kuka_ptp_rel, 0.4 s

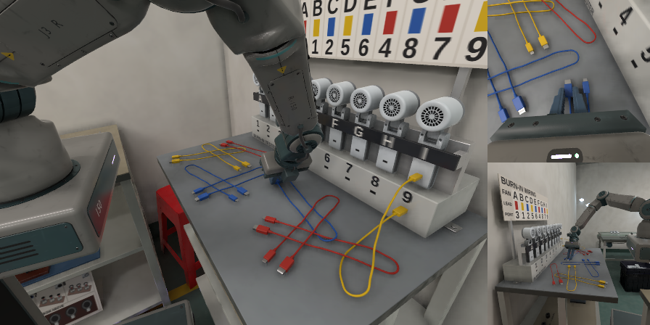R joints 41 68 43 103 -12 26 -92, 560 53 816, 5 57 -82, 100 -7 0, 15. Torso joints 582. Camera 310 -468 1173, 26 85 -46, 94 -32 -7

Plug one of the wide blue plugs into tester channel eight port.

PTP_REL {A1 0.81, A2 -2.28, A3 1.12, A4 1.03, A5 0.61, A6 1.18, A7 0.62}
GRIP(0.3)
